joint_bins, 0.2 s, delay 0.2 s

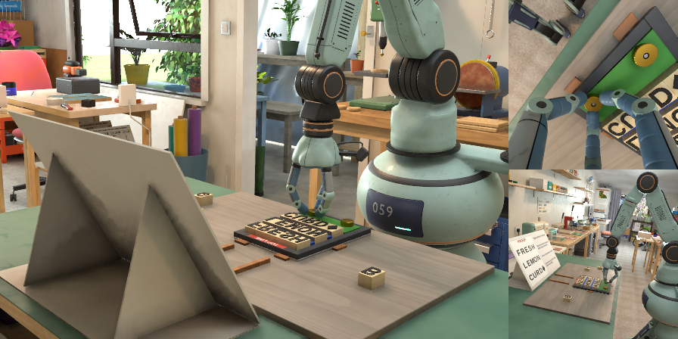R joints 7 19 139 2 15 -20, 302 -39 43, 0 0 -100, 98 19 0, 20, tips 0 -18 145, 16 9 146, -16 9 146. Torso joints 290. Base. Camera 1264 735 412, -69 -68 -23, -70 71 2

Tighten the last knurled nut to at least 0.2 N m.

128 128 127 127 130 221 10 128 128 128 127 129 128 128 127 129 128 128 128 128
